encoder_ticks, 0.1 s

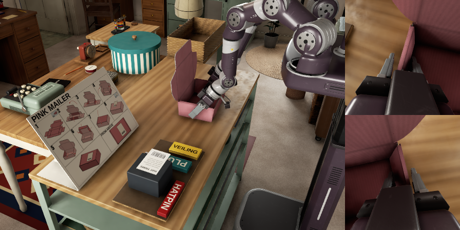R joints -18 41 83 36 61 -18 -47, 501 -112 906, 53 -12 -84, -1 -99 13, 46. L joints -22 61 43 75 47 -39 -17, 483 125 891, 57 26 -78, 19 -96 -18, 44. Torso joints 910. Base. Camera 57 1255 1689, 35 -75 -56, -91 -42 0
1845,2509,2997,2462,2742,1838,1508,46,1795,2747,2538,2906,2579,1606,1854,44,910,0,0,2048

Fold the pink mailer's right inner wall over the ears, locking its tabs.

1812,2534,3020,2452,2681,1718,1619,46,1789,2764,2541,2891,2582,1585,1864,44,909,0,0,2048
